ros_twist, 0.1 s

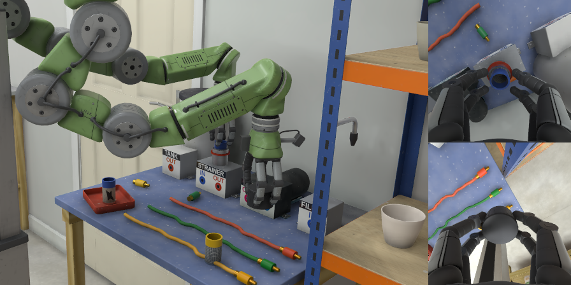R 351 -404 204, 0 0 -100, -55 -84 0, 43, tips 18 -29 146, 18 30 146, -18 29 146, -18 -28 146. L 664 -2 171, -1 0 -100, 50 86 0, 40, tips 19 28 147, 18 -28 147, -18 -28 147, -18 28 147. Base. Camera -540 -1066 667, 71 64 -30, 68 -73 4

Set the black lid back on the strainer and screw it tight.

right_twist: {linear: {x: 0.127, y: 0.192, z: -0.002}, angular: {x: -0.02, y: 0.03, z: 0.61}}
right_gripper: {position: 0.028}
right_thumb: {thumb_x: -0.003, thumb_y: -0.001, thumb_z: 0.009}
right_index: {index_x: 0.000, index_y: 0.000, index_z: 0.000}
right_middle: {middle_x: 0.000, middle_y: 0.000, middle_z: 0.000}
right_ring: {ring_x: 0.000, ring_y: 0.000, ring_z: 0.000}
left_twist: {linear: {x: -0.069, y: 0.051, z: 0.110}, angular: {x: 0.00, y: 0.00, z: 0.00}}
left_gripper: {position: 0.071}
left_thumb: {thumb_x: 0.000, thumb_y: 0.055, thumb_z: 0.001}
left_index: {index_x: 0.000, index_y: -0.058, index_z: 0.001}
left_middle: {middle_x: 0.000, middle_y: -0.058, middle_z: 0.001}
left_ring: {ring_x: 0.000, ring_y: 0.056, ring_z: 0.001}
cmd_vel: {linear: {x: 0.000, y: 0.000}, angular: {z: 0.00}}
